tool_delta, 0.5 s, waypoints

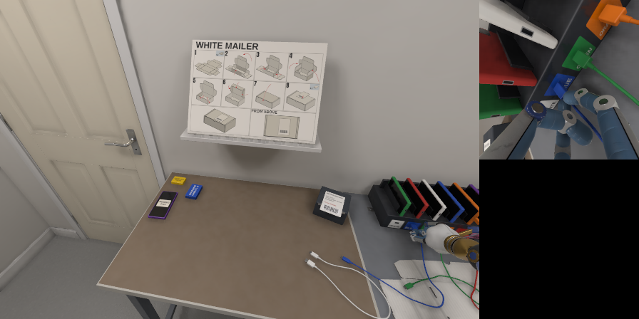R 657 667 482, 14 59 79, -11 81 -58, 22, tips 0 28 99, 5 12 144, -8 13 144. Base. Camera 721, 0 59 81, 100 0 0

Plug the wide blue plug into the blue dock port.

R498503501502500499483t500501502i495494497m506494497 B501500501
